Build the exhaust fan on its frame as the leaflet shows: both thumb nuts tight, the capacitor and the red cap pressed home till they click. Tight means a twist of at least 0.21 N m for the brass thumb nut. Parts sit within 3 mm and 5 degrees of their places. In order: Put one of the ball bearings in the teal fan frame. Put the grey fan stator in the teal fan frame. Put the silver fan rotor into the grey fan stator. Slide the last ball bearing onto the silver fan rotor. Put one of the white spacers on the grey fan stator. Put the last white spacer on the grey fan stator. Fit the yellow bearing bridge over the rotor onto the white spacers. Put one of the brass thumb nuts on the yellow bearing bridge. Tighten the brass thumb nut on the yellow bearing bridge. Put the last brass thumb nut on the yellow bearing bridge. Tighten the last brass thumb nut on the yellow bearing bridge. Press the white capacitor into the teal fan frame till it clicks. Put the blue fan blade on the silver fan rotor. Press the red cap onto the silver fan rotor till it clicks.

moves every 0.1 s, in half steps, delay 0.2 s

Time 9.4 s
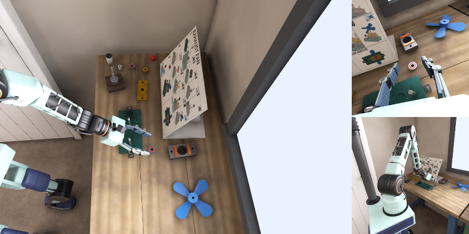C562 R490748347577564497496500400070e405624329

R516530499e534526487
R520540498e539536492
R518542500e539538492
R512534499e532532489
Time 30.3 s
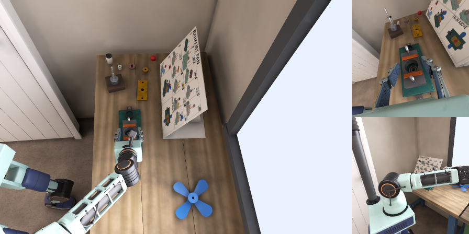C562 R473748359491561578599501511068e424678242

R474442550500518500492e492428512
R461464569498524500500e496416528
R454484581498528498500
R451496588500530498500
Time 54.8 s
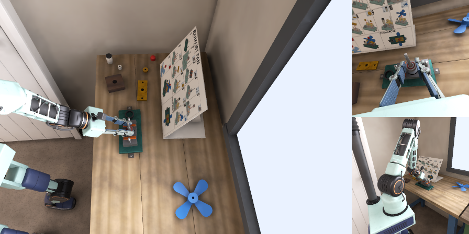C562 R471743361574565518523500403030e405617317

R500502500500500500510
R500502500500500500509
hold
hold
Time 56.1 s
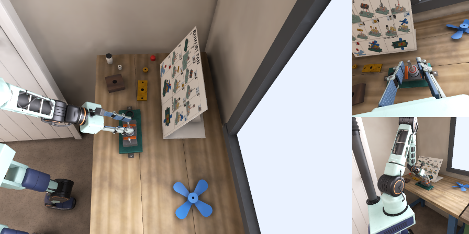C562 R471732361574564518524500403039e396610313

R488468509500470502515
R485488528500470502500
R483502553500472500500
R482516577500476500500
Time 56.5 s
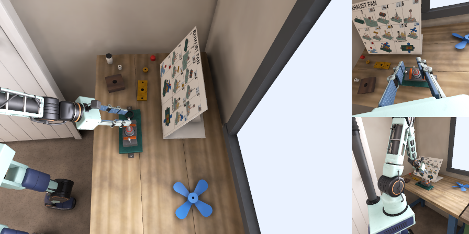C562 R469719362569565532542500409043e385602304

R481524594500480500500
R480528600500484500500e535528548
R482528600500484500500e530530553
R482528600500484500500
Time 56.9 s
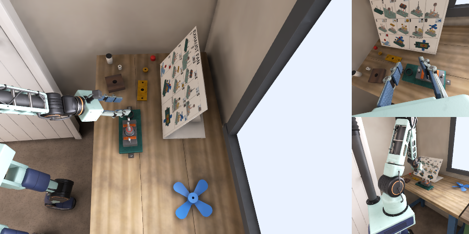C562 R465722377563565542556500417054e391605307

R482528600500484500500
R480528600500484500500
R480528600502482500500
R479530596502482502500
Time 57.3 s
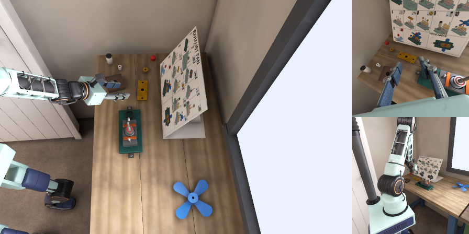C562 R462729399558565549565500424054e397612319

R479532596500480502500
R477536597500478500500e521548551
R475538593500476500500
R474538589500476500500
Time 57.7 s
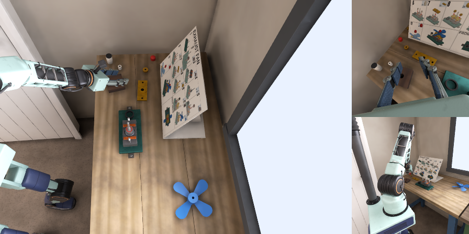C562 R458735422550566556575500434054e403622330

R478536578502476500500
R481530563502478500500
R486526548502482500500
R489516533502488500500
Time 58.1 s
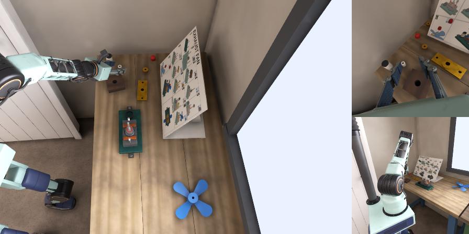C562 R452744441539566564586500448054e407633339

R492510520500492500500
R496504509
hold
R502500500
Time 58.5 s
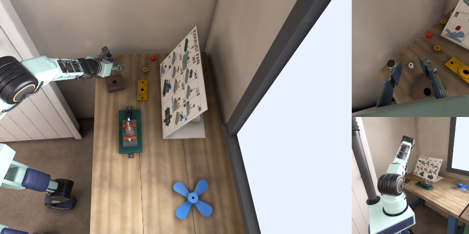C562 R450748449532566568590500457054e411640342

hold
R500502502500500500485
R501510506
R502518512
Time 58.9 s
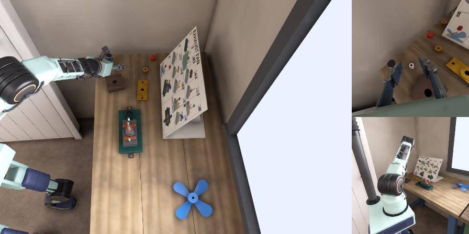C562 R450748450532566568591500458054e411640342

R505528515
R508534517
R505532513
R502528510
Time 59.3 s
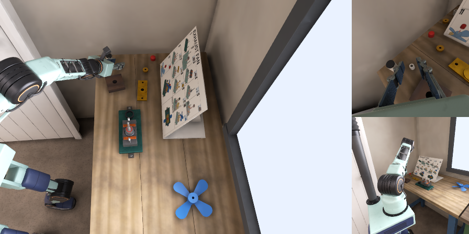C562 R451752452532566568591500458039e412644344

R501520506502500502500
R500516502
R502508500500500500500
hold
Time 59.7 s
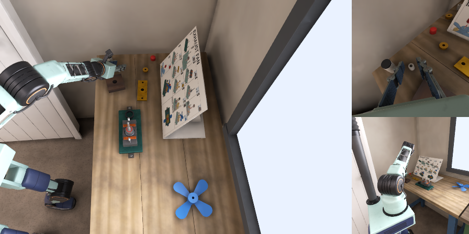C562 R451759455532566568591500458039e414651346

hold
hold
hold
R500500500500500500467
hold
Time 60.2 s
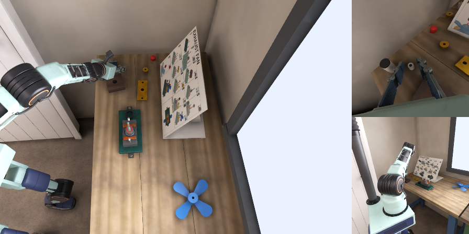C562 R451760455532566568591500458039e414651346

hold
hold
hold
hold
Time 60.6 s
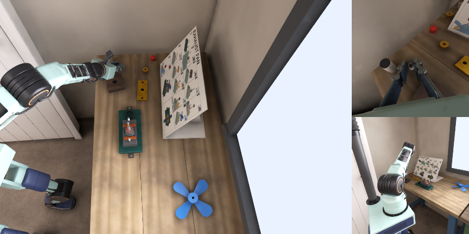C562 R451759455532566568591500458017e414651346

hold
hold
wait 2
R500484500
R501468496
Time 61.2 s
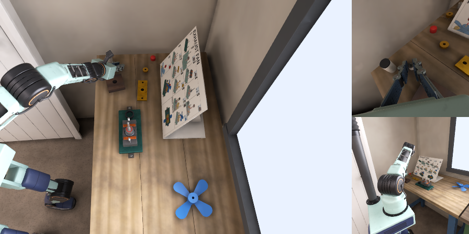C562 R451760455532566568591500458016e414651346

R507454474500502500500
R514452450500504500500
R522448428500508500500e499440449
R525450415500510500500e497436439
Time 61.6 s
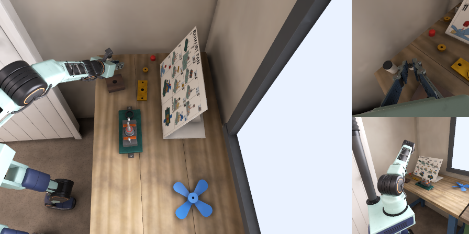C562 R452753452532566568590500457016e413646344

R526452409500508500500
R527454406500508500500
R525456407498508500500
R523460405498508500500
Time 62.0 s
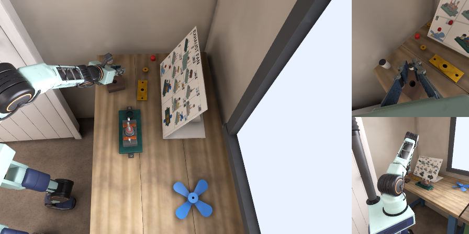C562 R457742434537565566587500451016e414633330

R522462399500508500500
R522466399500506500500
R522468399500506500500e486468415
R522470399500506500500e482470416
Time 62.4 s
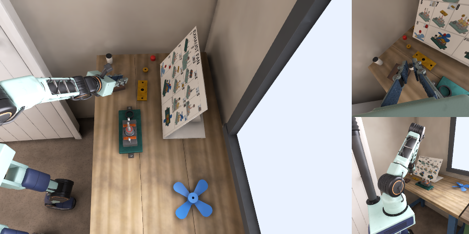C562 R462733413541565564584500446016e412623313

R522470401500504500500e482476414
R521470397500506502500
R521470397500506502500
R522470399500506500500
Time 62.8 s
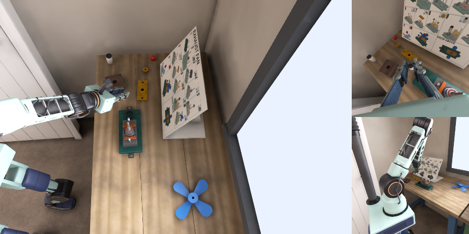C562 R466726391544565562582500442016e408616294

R522472399500506500500
R522478401500506500500
R524502411500510500500
R525528423500514500500
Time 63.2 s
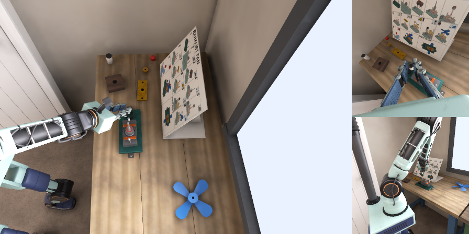C562 R470720368547566559579500438016e401613274

R520546451500514500500
R515550476500514500500e526514515
R508542490498510500500
R504526497498506500500
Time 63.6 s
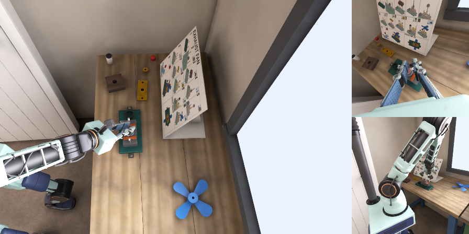C562 R475724351551565556573501432016e401616263

R502512498
hold
hold
R500500498
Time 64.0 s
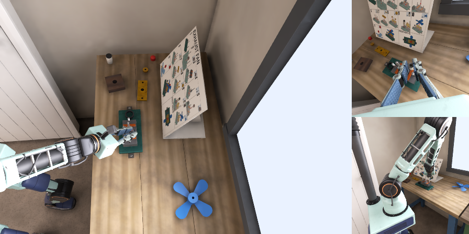C562 R476731350554566553569500428016e404618267

R498504498
R495506497
R493508497
R493508497
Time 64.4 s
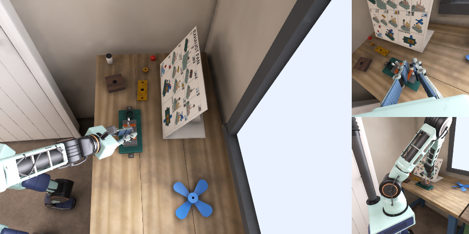C562 R476731350554566552569500428016e404618267

R495508497
R495508497
R495508497502502500500
R495508497
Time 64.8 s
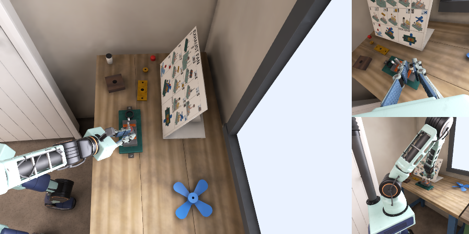C562 R474733349554566552569500428016e405619266

R495508497500500500500
R496508499
R498508500
R500508500
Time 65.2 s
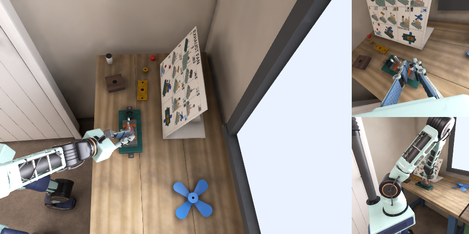C562 R473735348555565552569501428016e406620265

R500508500
R500508500
R500510500
R500510500
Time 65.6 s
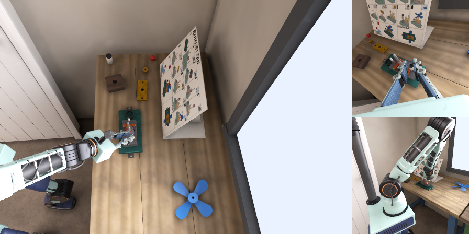C562 R473737348554565552569501428016e408622265

R500510500
R500510500
R500510500
R500510500
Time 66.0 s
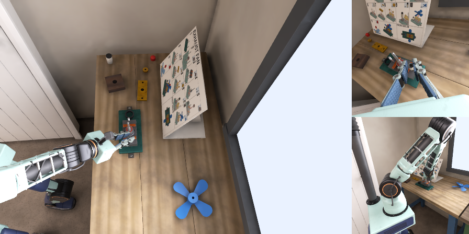C562 R473739348554565552569501428016e409623265

R500512500
R500512500
R500510500
R500510500
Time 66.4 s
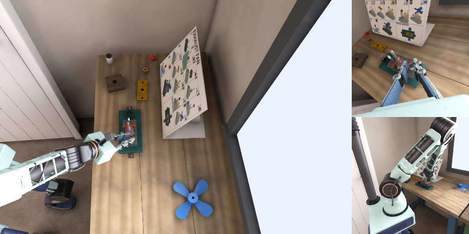C562 R473741348554565552569501428016e411625265

R500510500
R500510500
R500510500
R500510500
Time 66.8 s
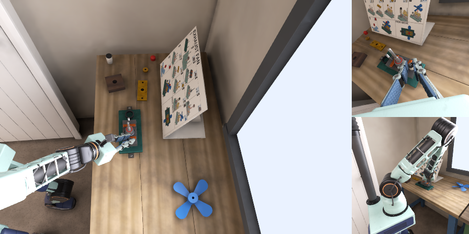C562 R473743348554565552569501428016e412627264

R500508500
R500506500
R500504500
hold
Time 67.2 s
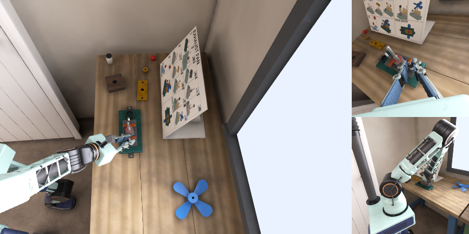C562 R473745348555565552569501428016e414629264

hold
R500504500500500500510
R500504500500500500509
hold
hold
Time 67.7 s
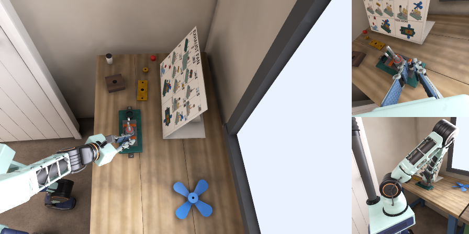C562 R473745348555565552569500428019e414629264

hold
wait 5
R500484500
R502466500
R507446496500504500500
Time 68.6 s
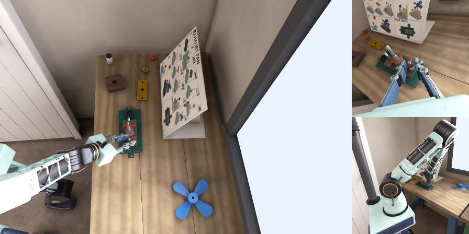C562 R473745348555565552569500428025e414629264

R517432492500512500511
R534432487502522498500e452438543
R547444482502530498500e461448559
R554462485502536498500e477464566
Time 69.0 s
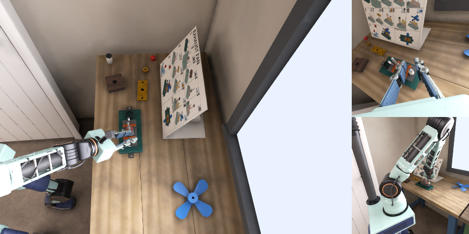C562 R476733347558565549564500423031e407620266

R555476490501538496500
R551496501501536496500
R551510510501538496500
R552514514501538496500
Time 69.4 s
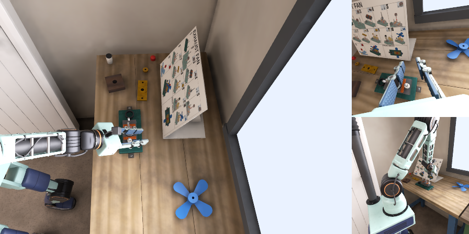C562 R489725344572563531539501408036e402612284

R555508517499538494500
R557502519499536494500
R554498521499534496500
R549494520499528496500
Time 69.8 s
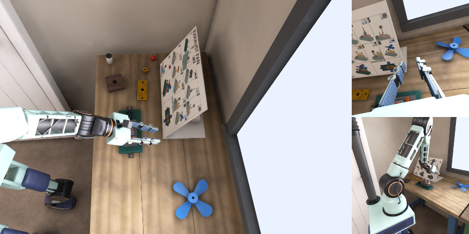C562 R500727347579560512515500401036e408616296

R540492516499522496500
R529494510499516496500
R518496508500508498500
hold
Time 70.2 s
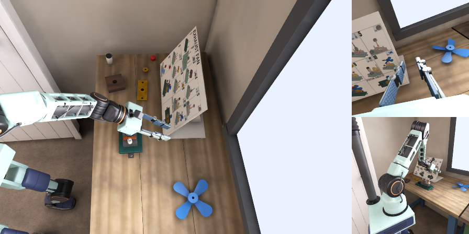C562 R510726351582558495494500400036e413623308

hold
R498502500500500500500
hold
R500500500
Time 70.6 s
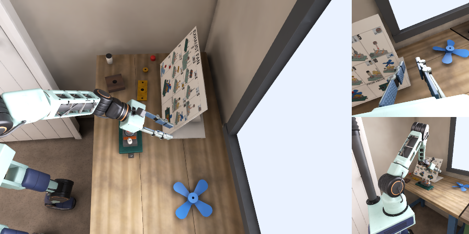C562 R511725352582557494493500400036e414623309

B500502501
B500506503
B500511505
B501514507
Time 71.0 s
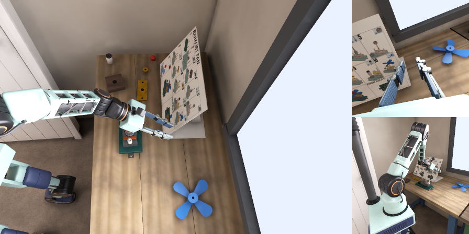C562 R511725352582557494493500400036e414623309

B501518508
B501522510
B501526512
B501528513
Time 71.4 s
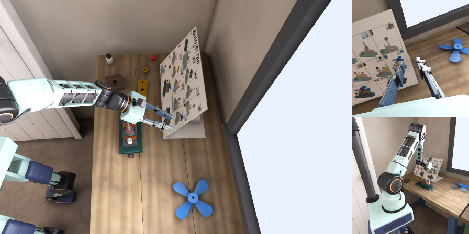C562 R511725363582557496495500400036e414623316

B500530514
B500533516
B501535517
B501536517
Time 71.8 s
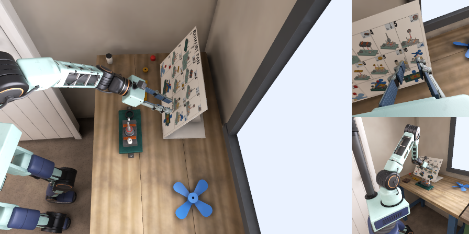C562 R510725383582557500499500400036e415623331

B501537517
B501538517
B501537517
B501536517
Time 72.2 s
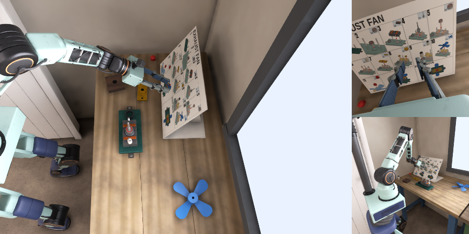C562 R506725411582557504505500400036e415623356

B501536518
B501535517
B501533515
B501530514
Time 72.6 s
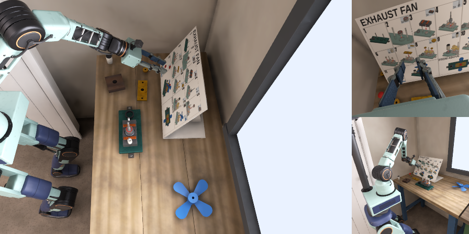C562 R503725433581557508510500401036e414623371

B500527513
B500524511
B501521509
B501517508
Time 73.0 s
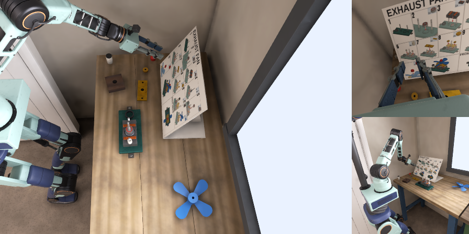C562 R498725454581557512515500401036e412623390

B500512506
B500508504
B500505502
hold
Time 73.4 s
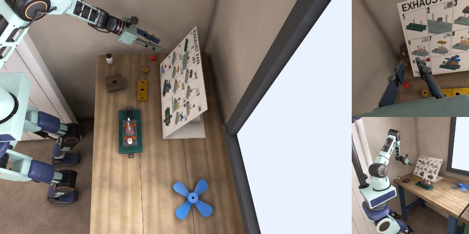C562 R496725462581557513516500401036e412623397

hold
hold
R504508511500502500500
R512516526500504498500
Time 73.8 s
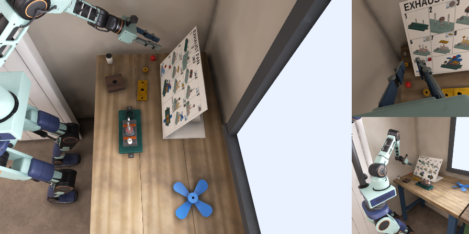C562 R496725463581557513517500401036e411623398

R521528543501508496500
R529534551501510496500
R538540553502510498500
R547540549501508496500
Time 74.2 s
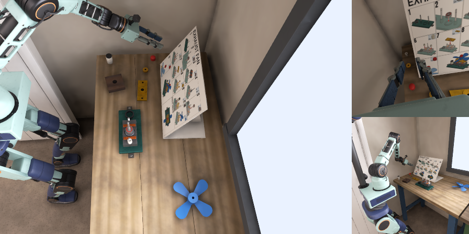C562 R499730470582556510512500401036e414629403

R551536536501506496500
R554532525502504498500
R558526514
R563526507
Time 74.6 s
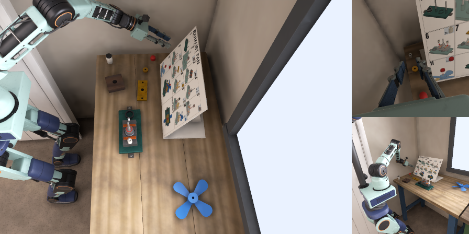C562 R510738479584555505506500400036e419644414

R564526505
R562524503
R558522504
R550518504
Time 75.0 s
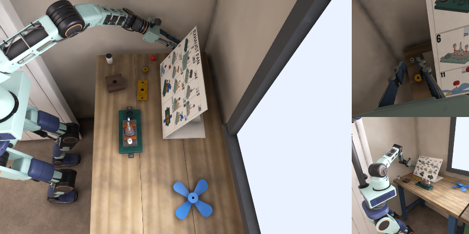C562 R525745481584554505505500400036e425660416

R537514502
R523508501
R511502502
hold
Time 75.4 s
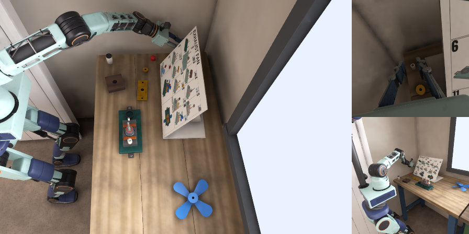C562 R533748482584554505506500400036e427669417

hold
hold
R506508499
R514520499
R518532500
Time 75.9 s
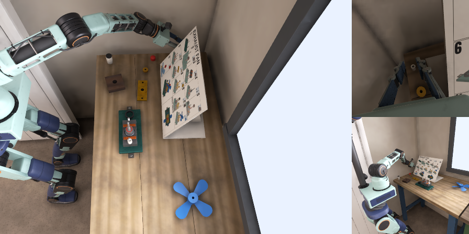C562 R534748482584554505506501400036e427669417

R518536500
R516532501
R510528500
R506522499
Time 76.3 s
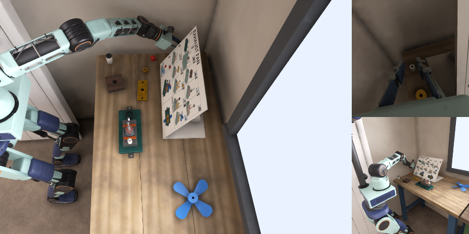C562 R537754482584554505506500400036e427677418

R504516499
hold
hold
hold
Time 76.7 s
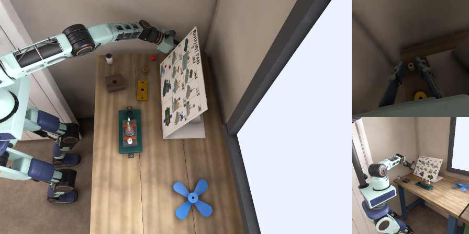C562 R539759481584554505506500400036e427683419

R500500500
R500500500500500500470
hold
hold
hold
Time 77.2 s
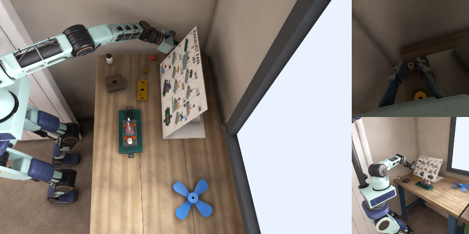C562 R539760482584554505506500400035e427684419

hold
hold
hold
hold
